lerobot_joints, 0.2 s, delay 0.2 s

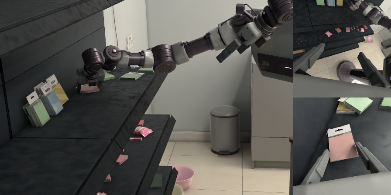R joints 56 44 -24 53 -13 -105 -82, 548 -667 17, -23 -69 -68, -95 31 0, 78. L joints 99 54 -55 126 -68 27 -71, 430 82 253, 16 -74 -65, -97 -25 5, 104. Torso joints 892. Camera 1451 1157 568, -52 -80 -29, -83 56 -6
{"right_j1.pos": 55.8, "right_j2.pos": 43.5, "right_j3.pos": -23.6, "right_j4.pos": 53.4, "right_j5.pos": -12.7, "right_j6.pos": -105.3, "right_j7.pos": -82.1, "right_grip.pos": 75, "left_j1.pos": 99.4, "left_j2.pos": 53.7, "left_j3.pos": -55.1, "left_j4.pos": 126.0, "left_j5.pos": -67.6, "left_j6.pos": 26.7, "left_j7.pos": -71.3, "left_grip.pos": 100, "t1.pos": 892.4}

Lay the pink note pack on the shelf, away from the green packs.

{"right_j1.pos": 56.8, "right_j2.pos": 43.5, "right_j3.pos": -23.3, "right_j4.pos": 55.2, "right_j5.pos": -13.3, "right_j6.pos": -107.9, "right_j7.pos": -82.5, "right_grip.pos": 66, "left_j1.pos": 99.3, "left_j2.pos": 53.8, "left_j3.pos": -55.1, "left_j4.pos": 126.0, "left_j5.pos": -67.6, "left_j6.pos": 26.7, "left_j7.pos": -71.4, "left_grip.pos": 100, "t1.pos": 892.4}
